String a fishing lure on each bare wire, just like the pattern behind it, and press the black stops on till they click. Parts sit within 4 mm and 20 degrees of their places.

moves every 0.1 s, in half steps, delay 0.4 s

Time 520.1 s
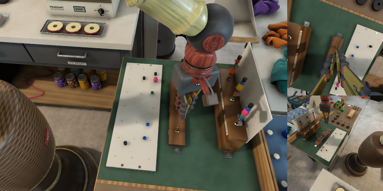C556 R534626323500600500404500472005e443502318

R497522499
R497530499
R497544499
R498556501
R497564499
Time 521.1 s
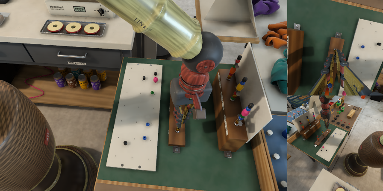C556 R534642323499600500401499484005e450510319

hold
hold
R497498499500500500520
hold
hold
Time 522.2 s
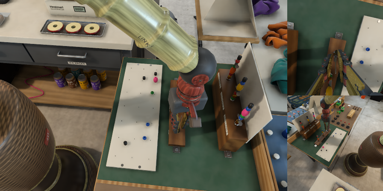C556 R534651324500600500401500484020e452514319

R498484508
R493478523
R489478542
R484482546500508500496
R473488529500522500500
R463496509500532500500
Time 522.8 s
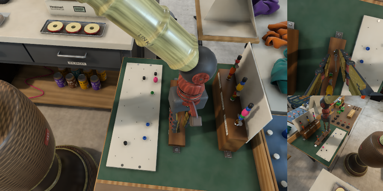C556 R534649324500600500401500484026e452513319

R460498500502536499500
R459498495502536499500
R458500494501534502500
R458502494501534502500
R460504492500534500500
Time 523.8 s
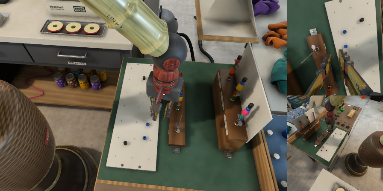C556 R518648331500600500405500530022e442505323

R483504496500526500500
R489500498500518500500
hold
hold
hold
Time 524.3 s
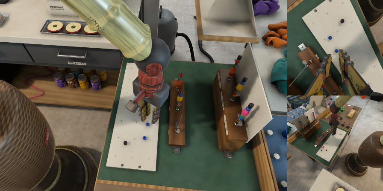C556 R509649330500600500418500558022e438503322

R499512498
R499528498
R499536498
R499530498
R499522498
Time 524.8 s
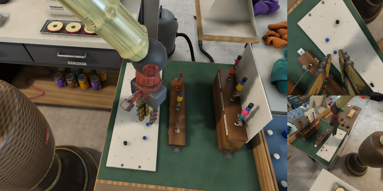C556 R508650330500600500423500564022e437502322

R496516498
R499508498
hold
hold
R497496499500500500487
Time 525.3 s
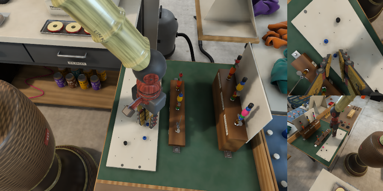C556 R508658330500600500423500564022e442507322

hold
hold
hold
hold
hold
R499494498
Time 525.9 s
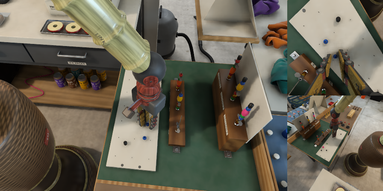C556 R508659330500600500423500564022e442508322

R499482498
R498468497500502500500
R499452498500516500500
R501440497500532500500
R510428496500538500500
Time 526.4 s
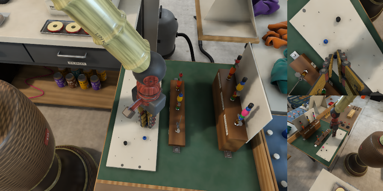C556 R508659330500600500423500564011e442508322

R515426493501538502500
R523426492501540502500
R531430490500540500500
R539434487500538500500
R547442484500538500500
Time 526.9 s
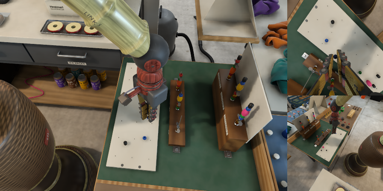C556 R509645329500600500439500580011e436501322

R558454482500540500500
R562466482500540500500
R557480485500538500500
R546494487500536500500
R531502490500532500500
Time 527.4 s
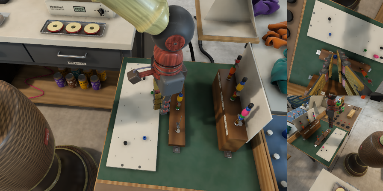C556 R520628326500600500472500596011e434497320

R517506494499526498500
R505502497501514497500
R499498498
hold
hold
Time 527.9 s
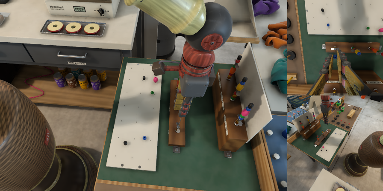C556 R533626323499600500505500600011e442502318

R500506500
R500514500
R497516499
R497516499
R497520499
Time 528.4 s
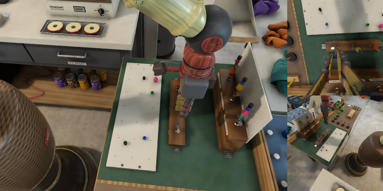C556 R533626323500600500509500600011e443502318

R497526499
R497538499
R497548499
R497554499
R497552499
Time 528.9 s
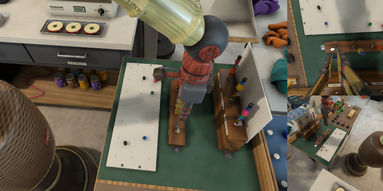C556 R533632323500600500508500600011e445505318

R497540499
R499524498
R499508498
hold
R497496499
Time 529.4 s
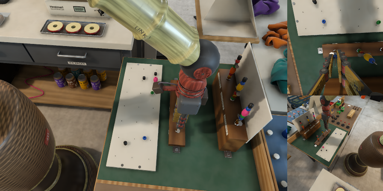C556 R533646323500600500508500600011e450511319

hold
R497498499500500500511
hold
hold
hold
hold
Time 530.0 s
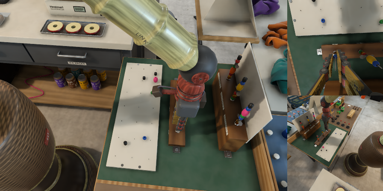C556 R533648323500600500508500600011e451512319

hold
hold
hold
R497496499
R490494499
R479494501
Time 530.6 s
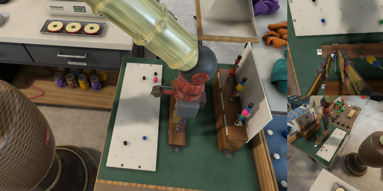C556 R533648323500600500508500600022e451512319

R462494503
R449494509500502500500
R450492537500510500500
R454492569500520500500
R461498591500526500500
R466500600501526502500
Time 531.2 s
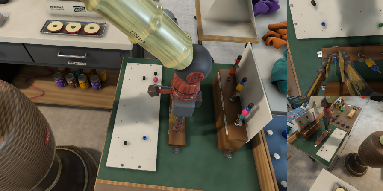C556 R529648323500600500508500600022e449510319

R470502602501526502500
R473504600500526500500
R476506586500524500500
R481504567503524501500
R486502545503522501500
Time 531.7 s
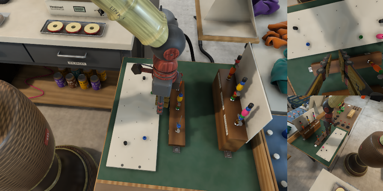C556 R518648342500600500525500597022e442506328

R489502528503516501500
R492502514502508499500
hold
R498496497
hold
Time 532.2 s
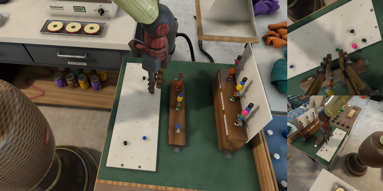C556 R513649363500600499547501588022e441507338

hold
hold
hold
hold
R498496497
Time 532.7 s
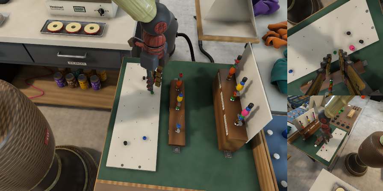C556 R512650365500600500550500587022e440507339

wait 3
R498512497
R498528497
R498536497
R499530498
R499522498
R497514499
R499506498
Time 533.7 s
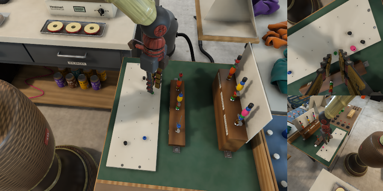C556 R512653364500600500550500587022e442509340

hold
hold
R499496498500500500487
hold
hold
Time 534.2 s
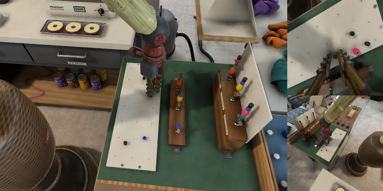C556 R512659365500600500550500587022e444512341

hold
hold
hold
R498494497
R498482497
R499464498
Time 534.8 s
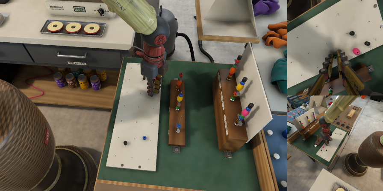C556 R512660365500600500550500587011e445513341

R501440494500494500500
R503424486501486502500
R512414471501482502500
R519412455500482500500
R528418440500482500500
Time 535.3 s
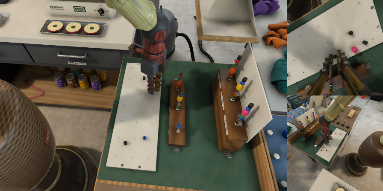C556 R512655364500600500549500587010e443510340

R533430429500482500500
R539444420498482501500
R541456415498482501500
R545468410500482500500
R542480409500484500500
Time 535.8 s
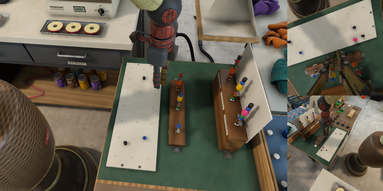C556 R517633354500600501534499594010e436501333

R538490421497484499500
R530498436497482499500
R520504457499484498500
R512506474499490498500
R503502486499494498500
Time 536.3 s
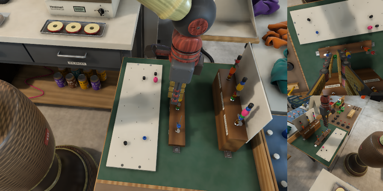C556 R529625331500600501519499598010e439500322

R500498496
hold
hold
hold
hold
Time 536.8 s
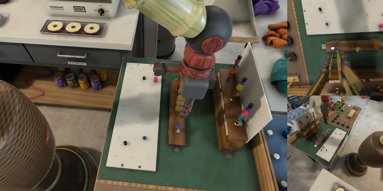C556 R533626323500600500508500600010e443502318

hold
R498496501
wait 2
R497498499
hold
R497502499
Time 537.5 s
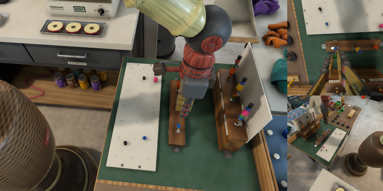C556 R534626323500600500508500600010e443502318

R497508499
R497514499
R497516499
R496520498
R496526498
R499540498
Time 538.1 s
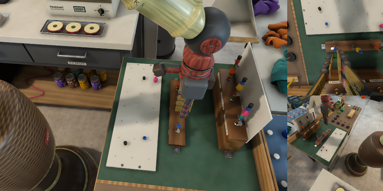C556 R533628323500600500508500600010e443503318

R499556498
R497558499
R497544499500500500500
R497522499
R497506499
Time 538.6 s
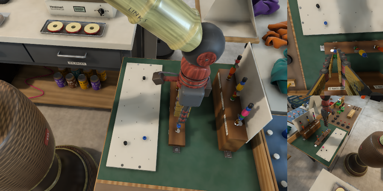C556 R533637323500600500508500600010e446506318

hold
hold
R499496498500500500511
hold
hold
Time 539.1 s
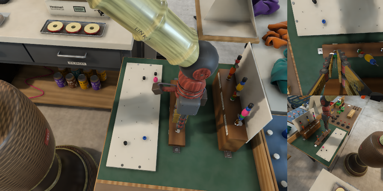C556 R533645323500600500508500600010e450511319

hold
hold
hold
hold
hold
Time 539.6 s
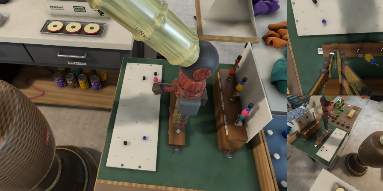C556 R533645323500600500508500600013e450511319

R493496500
R484496501
R471494502
R454492503
R451492524500500500505
R457496558
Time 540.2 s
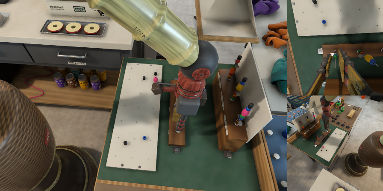C556 R533645323500600500508500600022e450511319

R470500590
R477506605
R481508609
R481506609
R483506608
